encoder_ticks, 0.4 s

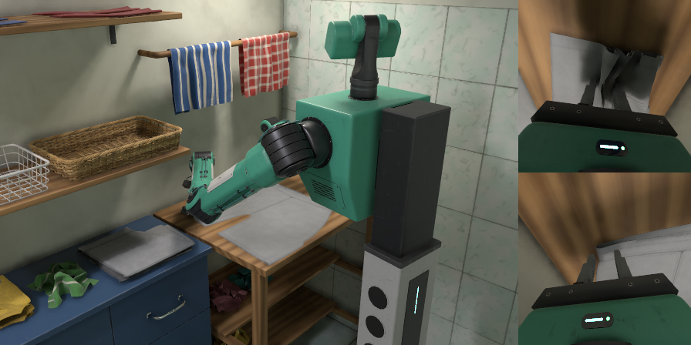R joints 55 13 -29 44 31 -93 98, 775 -275 57, 1 0 -100, -100 -4 -1, 36. L joints 49 10 -48 60 40 -92 126, 701 113 15, 0 -1 -100, 100 4 0, 31. Torso joints 690. Base. Camera -807 1035 894, 73 -57 -38, -62 -78 0
2679,2195,1713,2553,2402,989,3160,36,2610,2166,1503,2736,2505,997,3479,31,690,0,0,2048

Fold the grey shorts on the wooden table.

2680,2195,1713,2552,2401,989,3160,36,2570,2191,1505,2823,2500,970,3514,28,690,0,0,2048
